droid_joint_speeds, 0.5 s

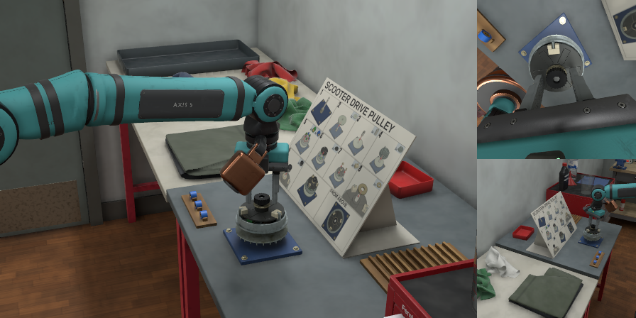R joints 6 9 91 0 79 126, 749 -69 119, 0 0 -100, 75 -66 0, 45. Base. Camera -27 -1053 786, 53 74 -42, 81 -59 -1

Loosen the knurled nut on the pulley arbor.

[0.00, 0.00, 0.00, 0.00, 0.00, 0.00, 1.00, 0.000, 0.000, 0.000]
